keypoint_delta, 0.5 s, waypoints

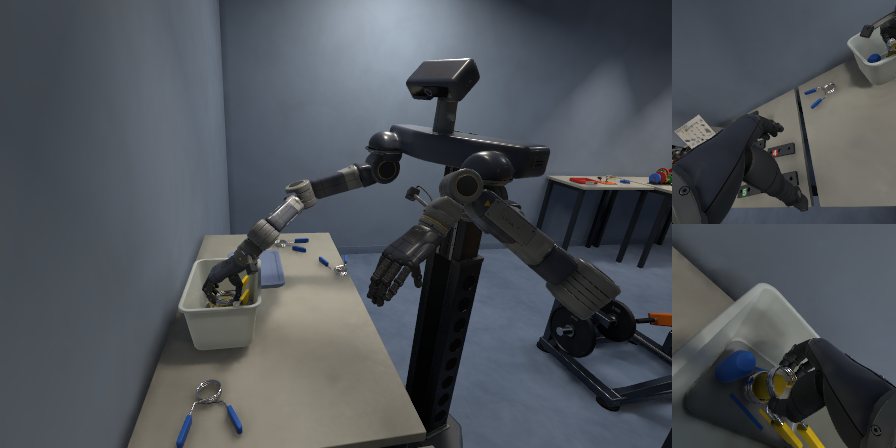R -292 580 894, -3 99 16, -99 0 -16, 49, tips 15 15 124, 21 78 125, 5 80 126, -13 75 122, -28 75 109. L 144 362 625, 0 100 0, 87 0 49, 96, tips 15 12 123, 21 -106 124, 4 -106 125, -13 -107 122, -28 -104 102. Base. Camera 685, 2 35 94, 100 -6 0

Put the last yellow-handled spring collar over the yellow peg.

R500535500485500498514499503t501537489i499478495m501486496r501495499l500500500 L500500500 B500500500
